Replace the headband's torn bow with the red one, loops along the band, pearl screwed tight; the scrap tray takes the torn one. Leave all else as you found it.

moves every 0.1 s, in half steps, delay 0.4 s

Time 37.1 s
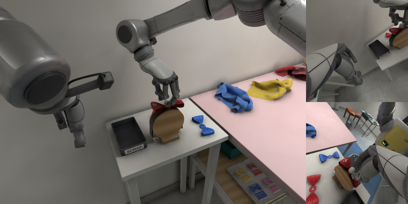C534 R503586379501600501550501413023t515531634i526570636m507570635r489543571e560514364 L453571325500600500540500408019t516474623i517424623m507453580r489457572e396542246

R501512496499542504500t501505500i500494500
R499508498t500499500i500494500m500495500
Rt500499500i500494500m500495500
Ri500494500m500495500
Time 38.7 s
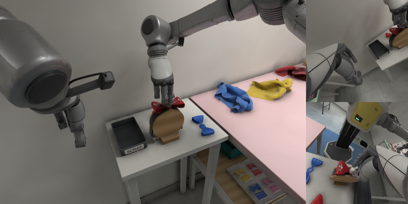C534 R504588379499600500525501403003t516537634i527562636m506551631r489543568e568515367 L453571325500600500540500408019t516474623i517424623m507453580r489457572e396542246

R499504498503386497500t501515495r500501497e463480473
R498502500502388499500t501514495r500501497
R496502501502388499500t501513496i495483494
R494504501502388499500t500513496r500501499
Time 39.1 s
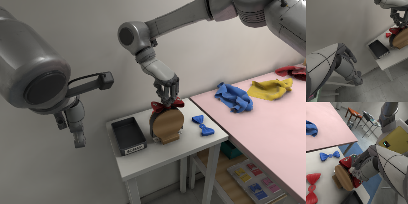C534 R504588379499600500592501461002t517539633i528564637m506550631r489544563e556513362 L453571325500600500540500408019t516474623i517424623m507453580r489457572e396542246

R494504501502386499500t500512496r500502499e529464490
R492504500502386500500t500511496i495481493
R492502500500386500500t500511496i495479492
R492504500500386500500t500512496m500499500
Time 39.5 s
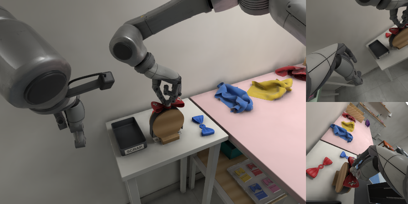C534 R505588379500600500592500538001t517540633i528565637m506550631r489546561e556504357 L453571325500600500540500408019t516474623i517424623m507453580r489457572e396542246

R492504498502386500500t501513495e588488519
R493504496502386500500t501515495i494483493m501501501e599498524
R493504496500386500500t501516494m501502501e610516530
R497504497500386500500t501516494e619532535
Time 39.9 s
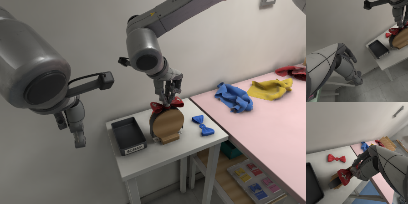C534 R504588379500600500536500593001t517538634i528561636m506548630r489547560e568496356 L453571325500600500540500408019t516474623i517424623m507453580r489457572e396542246

R499504496500388500500t501516495i495485494m500503502
R501504496500412502500t500508498i498492497m500501501
R501504496501454502500t500499500i500499500m500499500
Ri500499500m501500500
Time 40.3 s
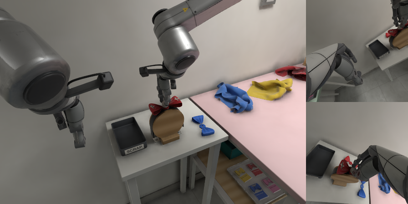C534 R503588379501600500457500590001t517538633i527562637m506548630r489547560e588496360 L453571325500600500540500408019t516474623i517424623m507453580r489457572e396542246

R497504495500498502500t500499500i500500499m500501500
Rt500499500m500502500
Rt500499500i500500499
Rt499495500i499504500m500508501r500500501
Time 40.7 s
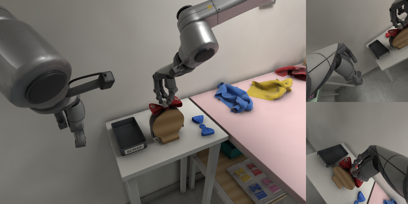C534 R503588379500600501432499573003t516536634i528564637m506548630r489547560e599500363 L453571325500600500540500408019t516474623i517424623m507453580r489457572e396542246

Rt498491500i500509499m501519504r500498505
Ri498509499m500524505r500499505
Rt499497500i498504499m500515504r500499506
Rt500501501i498499500m500504502r500499505
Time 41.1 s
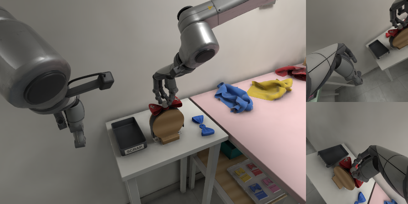C534 R503588379499600501432499573011t516533634i528566636m506553630r489547561e600501363 L453571325500600500540500408019t516474623i517424623m507453580r489457572e396542246

Rt500503500r500498505
Rt500503500r500498504
hold
R499496494500508500500
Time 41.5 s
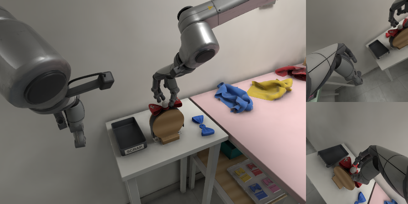C534 R503588379499600501432499573027t515528634i525572635m507571635r489545568e600501363 L453571325500600500540500408019t516474623i517424623m507453580r489457572e396542246

R501490494500522500500
R501490494500550500500e459482490
R499494494499584498500e422474483
R496498493500608498500
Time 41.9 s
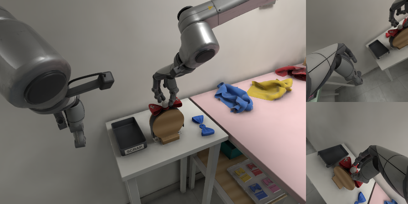C534 R503588379499600501433499575024t515530634i525571635m507571635r489543571e599501363 L453571325500600500540500408019t516474623i517424623m507453580r489457572e396542246

R495502495500616498500
R497502497500616498500e390506486
R500502498500616498500
R501500496502616499500
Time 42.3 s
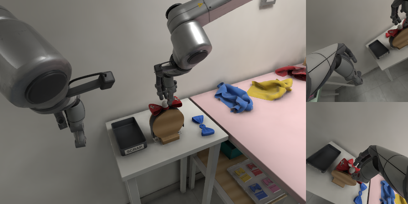C534 R504586379499600500491500600024t515530634i525571635m507570635r489543571e585494358 L453571325500600500540500408019t516474623i517424623m507453580r489457572e396542246

R499502496500618498500
R497502497500616498500e434554509
R499504498498616500500
R499504496500616500500
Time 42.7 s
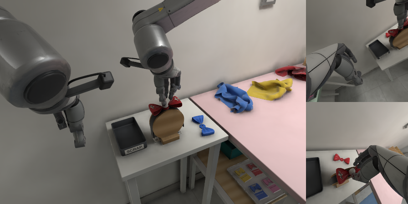C534 R504586379499600501568500574024t515530634i525571635m507570635r489543571e565496355 L453571325500600500540500408019t516474623i517424623m507453580r489457572e396542246

R501504496500616500500
R501504496498616500500e495562532
R500502498498616501500
R499502498500616502500
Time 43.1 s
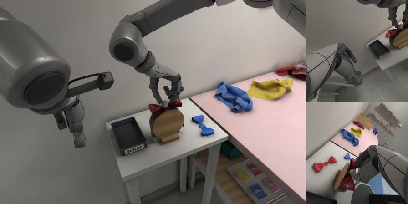C534 R503586379499600501600500509024t515530634i525571635m507570635r489543571e555505357 L453571325500600500540500408019t516474623i517424623m507453580r489457572e396542246

R500502498500616502500
R502502499498616501500e562528535
R503502497497616503500
R501504496500600502500t500502500i500497500m500497500
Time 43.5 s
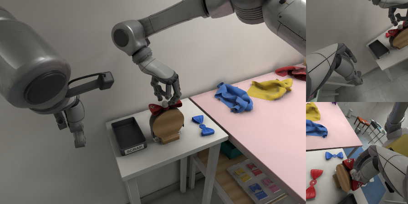C534 R503586379500600501567501425024t515530634i525571635m507570635r489543571e557513362 L453571325500600500540500408019t516474623i517424623m507453580r489457572e396542246

R499512496500572502500t501504500i500495500m500495500
R499512498499542504500i500495500m500495500
R499508498t501504500i500495500m500495500
R499504498500504502500t501503500i500495500m500499500
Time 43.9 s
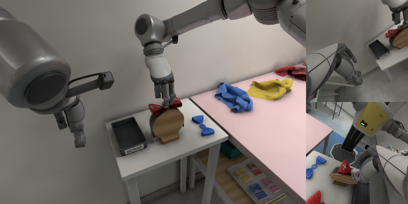C534 R504587379501600501498501400021t515531634i525569635m507569635r489543571e572513367 L453571325500600500540500408019t516474623i517424623m507453580r489457572e396542246

Rt501503500i500495500m500501500
Rt500498500i500495500
Ri500495500
Ri500494500
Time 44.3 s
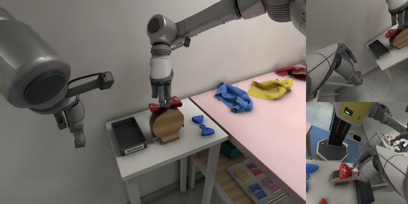C534 R503588379500600500486500401013t516535634i525563636m507565636r489543571e577513368 L453571325500600500540500408019t516474623i517424623m507453580r489457572e396542246

Rt501506499i499498499m500497499r500500499
Rt501512497i499496497m500494497r500500497
Rt501515496i498495497m500493497
R501500496500492500500t501513496i499494497r500500497
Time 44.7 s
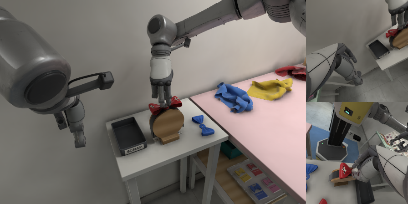C534 R503588379500600500486500401013t516533634i526558636m507566636r489543571e577513369 L453571325500600500540500408019t516474623i517424623m507453580r489457572e396542246

R501500496500456500500t501512497r500500497
R499502498500414498500t500512496m499493497r500500497e417532493
R496502499500392498500t500512497m499492497r500501497
R497502497502388499500t500513495m499491496r500501497
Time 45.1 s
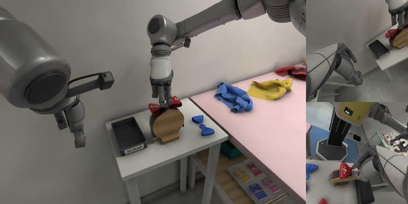C534 R504588379499600500491500400007t517538633i525556634m507565635r489543568e577513369 L453571325500600500540500408019t516474623i517424623m507453580r489457572e396542246

R499502498502388499500t500515495i499497499m500490496r500501497e424506474
R499502498503388497500t500516494r500501497
R499502496503386497500t500516494i499497499m500489496
R499502496503386497500t500517494r500501498
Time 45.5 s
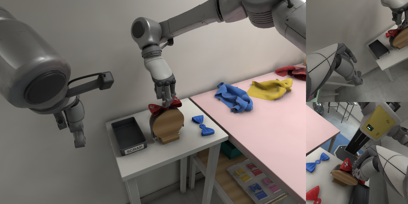C534 R503588379498600500562501421004t517539633i525554633m506565635r489544564e562516366 L453571325500600500540500408019t516474623i517424623m507453580r489457572e396542246

R499502496503386497500t500517494r500502499e489468477
R499502494503388497500t500518494i500498500
R499502494502388499500t500518493i500499500m500491496
R499504494500388498500t500519493
